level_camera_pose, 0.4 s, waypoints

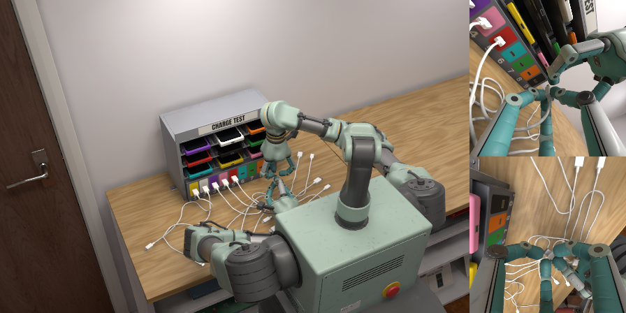R 90 1151 1226, 0 100 0, 28 0 -96, 17, tips 0 -16 130, 17 8 133, -14 4 133. L 93 1164 1201, -17 -10 98, 1 -100 -9, 3, tips 0 12 145, 5 -6 143, -4 -6 144. Base. Camera 1253, -2 66 75, 100 3 0
R522788556500600500528500404017t500500500i500500500m500500500 L523791550483490598501400491003t500500500i500500500m500500500 B500500500

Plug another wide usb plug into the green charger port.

R535785563500600499506499400047t500484503i511507500m486511500 L515796556464506593497400505044t500466473i466523461m535523459
